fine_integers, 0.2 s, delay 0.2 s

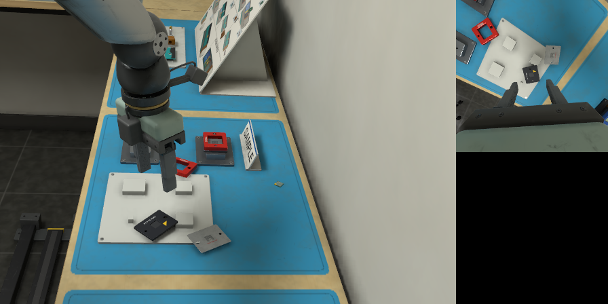R 390 243 934, 11 0 -99, 60 -80 7, 60. Camera 411 -444 1440, 11 83 -55, 99 -7 9
39017,24329,93396,29350,9888,1627,5952

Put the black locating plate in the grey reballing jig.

38657,23811,86905,28644,11474,1815,5952
